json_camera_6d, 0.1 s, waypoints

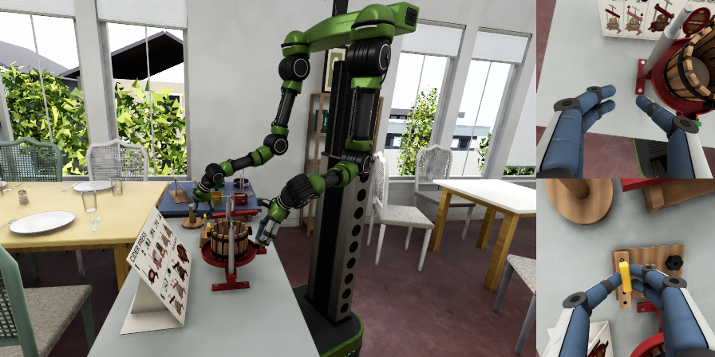R -314 185 1326, 1 91 42, 97 -11 21, 7, tips 0 -12 145, 12 12 147, -12 13 146. L -28 207 915, -51 86 8, -22 -22 95, 27, tips 0 23 145, 12 -22 147, -12 -21 146. Base. Camera 1386, 5 -96 -27
{"right": {"position": [-0.314, 0.185, 1.326], "rotation": [-0.237, -0.402, 0.884, 0.971, -0.111, 0.210], "gripper": 0.007, "thumb": [0.000, -0.012, 0.145], "index": [0.012, 0.012, 0.147], "middle": [-0.012, 0.013, 0.146]}, "left": {"position": [-0.028, 0.207, 0.915], "rotation": [-0.829, -0.470, -0.303, -0.223, -0.218, 0.950], "gripper": 0.027, "thumb": [0.000, 0.023, 0.145], "index": [0.012, -0.022, 0.147], "middle": [-0.012, -0.021, 0.146]}, "base": [0.000, 0.000, 0.000]}

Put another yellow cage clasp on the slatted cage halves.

{"right": {"position": [-0.311, 0.183, 1.323], "rotation": [-0.236, -0.401, 0.885, 0.972, -0.112, 0.208], "gripper": 0.000, "thumb": [0.000, -0.003, 0.141], "index": [0.012, 0.004, 0.144], "middle": [-0.012, 0.007, 0.144]}, "left": {"position": [-0.028, 0.207, 0.915], "rotation": [-0.828, -0.466, -0.311, -0.233, -0.219, 0.948], "gripper": 0.029, "thumb": [0.000, 0.023, 0.145], "index": [0.012, -0.023, 0.146], "middle": [-0.012, -0.022, 0.146]}, "base": [0.000, 0.000, 0.000]}
